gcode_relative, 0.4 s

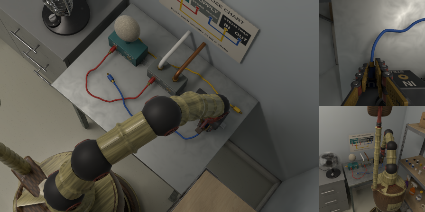R 605 -125 876, -3 0 -100, -14 99 0, 17. Camera 88 -275 2681, 23 18 -96, 73 -69 5

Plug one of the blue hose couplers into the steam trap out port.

G91 G1 X6.8 Y0.6 Z1.3 A0.0 B0.0 C0.0 S0.2
